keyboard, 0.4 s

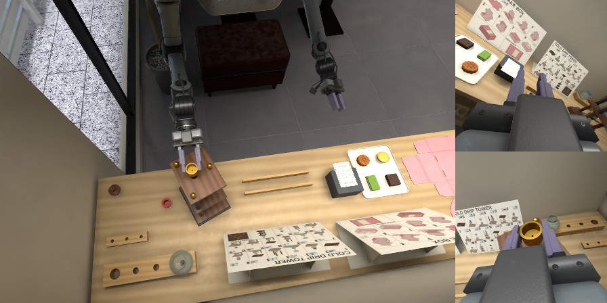R -113 781 309, 14 31 -94, -99 0 -15, 39. L 475 913 638, 16 13 -98, -87 -45 -21, 26. Base. Camera 1164, 0 90 43, 100 0 0

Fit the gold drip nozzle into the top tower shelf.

R> f6 k1 x11
